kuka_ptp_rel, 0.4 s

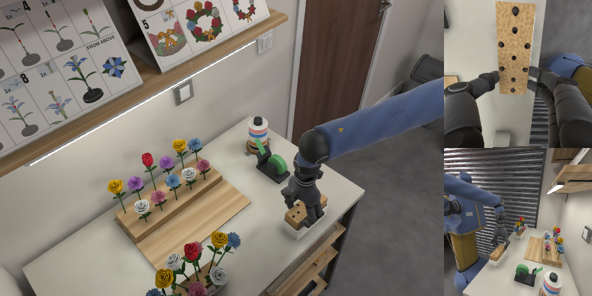R joints 121 32 -120 116 -69 17 -19, 687 -150 99, 0 -3 -100, -99 -16 0, 50, tips 0 -46 176, 15 27 178, -15 27 178. Torso joints 614. Base. Camera 176 380 1156, 62 -31 -72, -50 -86 -6

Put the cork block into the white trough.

PTP_REL {A1 -0.82, A2 -0.01, A3 -0.14, A4 0.13, A5 0.31, A6 -0.91, A7 0.18}
GRIP(34.9)
